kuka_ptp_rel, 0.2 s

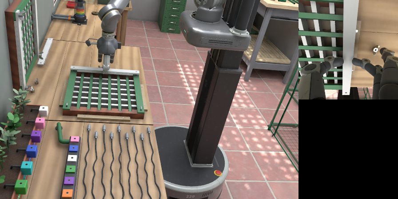R joints 52 87 71 118 -123 87 131, 514 37 837, 0 -3 -100, 0 -100 3, 22, tips 0 -25 158, 30 100 174, 0 21 161, -30 100 174. Torso joints 852. Base. Camera 543 1468 1600, -16 -83 -54, -99 10 13

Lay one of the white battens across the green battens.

PTP_REL {A1 -0.01, A2 0.45, A3 -0.11, A4 -0.17, A5 -0.46, A6 0.12, A7 -0.07}
GRIP(7.1)
SET_torso({t1 -4.7})
